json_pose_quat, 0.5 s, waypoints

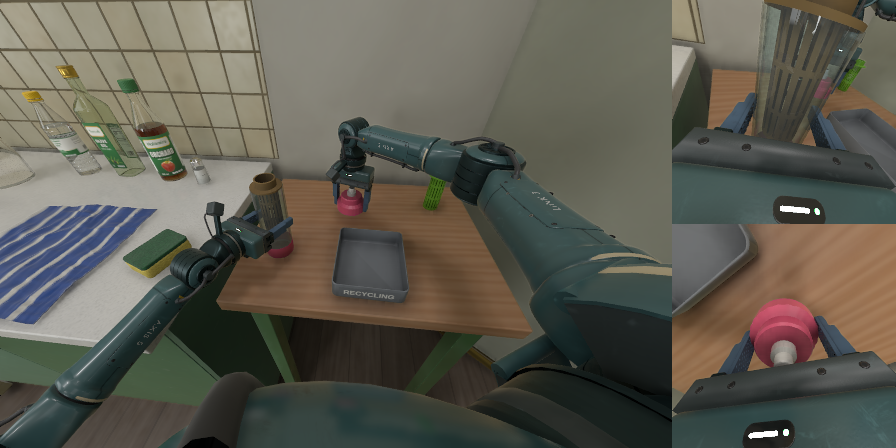R 607 -281 67, 0 -1 -100, 73 68 -1, 81. L 569 -54 110, 61 -78 -12, -79 -61 1, 72. Base. Head -22 41. Camera 108 -32 466, 70 -28 -66, -37 -93 0
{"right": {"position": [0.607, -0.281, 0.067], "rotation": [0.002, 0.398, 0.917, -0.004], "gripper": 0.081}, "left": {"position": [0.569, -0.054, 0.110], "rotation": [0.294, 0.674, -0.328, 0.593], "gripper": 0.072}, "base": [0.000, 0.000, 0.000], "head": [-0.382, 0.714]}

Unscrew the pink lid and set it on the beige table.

{"right": {"position": [0.605, -0.287, 0.013], "rotation": [0.004, 0.462, 0.887, -0.004], "gripper": 0.076}, "left": {"position": [0.569, -0.055, 0.110], "rotation": [0.293, 0.674, -0.328, 0.594], "gripper": 0.066}}
